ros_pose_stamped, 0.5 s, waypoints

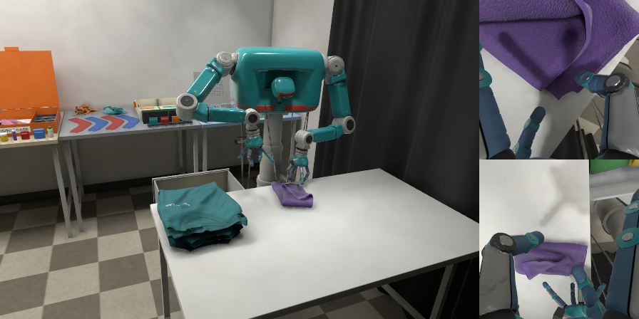R 286 -147 971, 8 12 -99, -74 67 2, 50, tips 0 -32 123, 92 0 112, 0 32 123, -95 0 110. L 237 79 847, 11 -11 -99, -7 -99 10, 54, tips 0 33 123, 96 0 108, 0 -34 123, -95 0 110. Base. Camera 1773 -472 1615, -91 15 -39, 15 99 3
right_pose: {position: {x: 0.2857, y: -0.1471, z: 0.9712}, orientation: {x: -0.401, y: 0.913, z: 0.040, w: 0.064}}
right_gripper: {position: 0.0502}
right_thumb: {thumb_x: 0.0000, thumb_y: -0.0320, thumb_z: 0.1228}
right_index: {index_x: 0.0924, index_y: 0.0000, index_z: 0.1119}
right_middle: {middle_x: 0.0000, middle_y: 0.0316, middle_z: 0.1232}
right_ring: {ring_x: -0.0947, ring_y: 0.0000, ring_z: 0.1099}
left_pose: {position: {x: 0.2366, y: 0.0792, z: 0.8467}, orientation: {x: 0.996, y: -0.034, z: 0.059, w: 0.054}}
left_gripper: {position: 0.0539}
left_thumb: {thumb_x: 0.0000, thumb_y: 0.0334, thumb_z: 0.1230}
left_index: {index_x: 0.0964, index_y: 0.0000, index_z: 0.1082}
left_middle: {middle_x: 0.0000, middle_y: -0.0339, middle_z: 0.1230}
left_ring: {ring_x: -0.0948, ring_y: 0.0000, ring_z: 0.1099}
base: {forward: 0.0000, left: 0.0000, turn_left: 0.000}

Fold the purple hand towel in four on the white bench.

right_pose: {position: {x: 0.2856, y: -0.1471, z: 0.9711}, orientation: {x: -0.401, y: 0.913, z: 0.040, w: 0.064}}
right_thumb: {thumb_x: 0.0000, thumb_y: -0.0316, thumb_z: 0.1228}
right_index: {index_x: 0.0959, index_y: 0.0000, index_z: 0.1083}
right_middle: {middle_x: 0.0000, middle_y: 0.0317, middle_z: 0.1231}
right_ring: {ring_x: -0.0969, ring_y: 0.0000, ring_z: 0.1078}
left_pose: {position: {x: 0.2355, y: 0.0769, z: 0.8427}, orientation: {x: 0.997, y: -0.027, z: 0.061, w: 0.048}}
left_gripper: {position: 0.0543}
left_thumb: {thumb_x: 0.0000, thumb_y: 0.0332, thumb_z: 0.1230}
left_index: {index_x: 0.0964, index_y: 0.0000, index_z: 0.1081}
left_middle: {middle_x: 0.0000, middle_y: -0.0340, middle_z: 0.1229}
left_ring: {ring_x: -0.0961, ring_y: 0.0000, ring_z: 0.1087}
base: {forward: -0.0001, left: 0.0000, turn_left: 0.000}
